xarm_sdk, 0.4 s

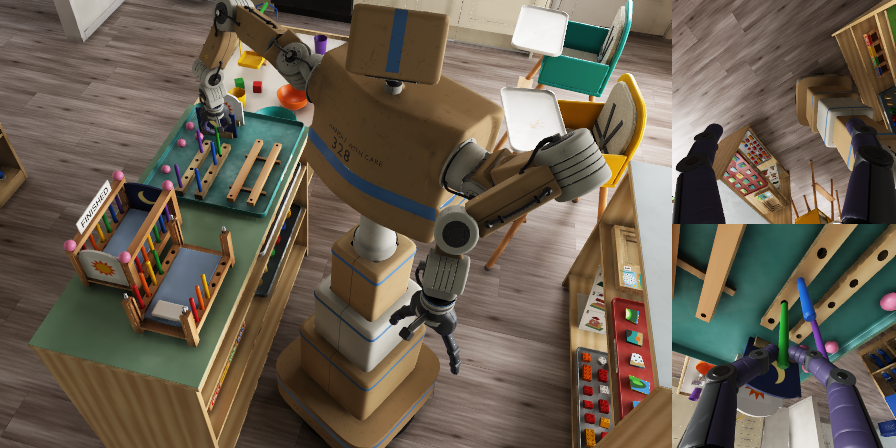R 16 -706 146, -16 -30 -94, 88 -47 0, 7, tips 0 -12 146, 0 11 147. L 324 372 455, 0 0 -100, 0 -100 0, 126, tips 0 75 146, 0 -74 147. Base. Camera 861 604 1439, -49 -43 -76, -69 72 4
right.set_servo_cartesian([16.4, -706.2, 146.0, 179.8, 19.7, 62.0])
right.set_gripper_position(46)
right.move_thumb(0.0, -12.4, 146.2)
right.move_index(0.0, 11.1, 146.7)
left.set_servo_cartesian([324.3, 372.3, 455.1, -179.9, 0.1, 0.0])
left.set_gripper_position(850)
left.move_thumb(0.0, 74.5, 146.0)
left.move_index(0.0, -74.1, 146.5)
base.move(0.0, 0.0, 0.0)

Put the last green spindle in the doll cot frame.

right.set_servo_cartesian([25.5, -697.8, 247.4, 180.3, 19.8, 64.3])
right.set_gripper_position(0)
right.move_thumb(0.0, -3.8, 143.0)
right.move_index(0.0, -2.1, 141.4)
left.set_servo_cartesian([324.1, 372.7, 455.0, -180.0, 0.1, 0.0])
base.move(0.1, 0.1, 0.0)
